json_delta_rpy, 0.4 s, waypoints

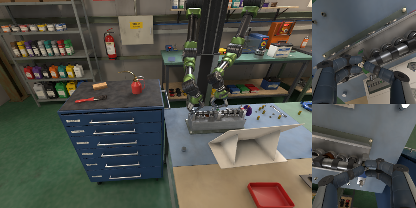R 532 -264 157, 1 0 -100, 30 -96 1, 0, tips 0 -8 127, 12 10 132, -12 9 131. L 488 -77 155, 0 -1 -100, 56 83 -1, 2, tips 0 8 128, 12 -12 130, -12 -10 131. Base. Camera 1364 -581 802, -83 4 -56, 6 100 -2

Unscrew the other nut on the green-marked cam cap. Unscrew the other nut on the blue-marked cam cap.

{"right": {"position": {"x": -2.1, "y": -1.6, "z": -2.0}, "rotation": {"roll": 0.5, "pitch": 0.4, "yaw": 42.1}, "thumb": {"thumb_x": 0.0, "thumb_y": 6.2, "thumb_z": -2.6}, "index": {"index_x": 0.0, "index_y": -9.8, "index_z": -6.0}, "middle": {"middle_x": 0.0, "middle_y": -6.4, "middle_z": -3.9}}, "left": {"position": {"x": -2.6, "y": -0.7, "z": -1.0}, "rotation": {"roll": 0.7, "pitch": 0.0, "yaw": 46.7}, "grip": 0.00, "thumb": {"thumb_x": 0.0, "thumb_y": -6.2, "thumb_z": -3.8}, "index": {"index_x": 0.0, "index_y": 7.0, "index_z": -2.8}, "middle": {"middle_x": 0.0, "middle_y": 6.7, "middle_z": -3.8}}, "base": {"forward": 0.1, "left": 0.0, "turn_left": 0.0}}
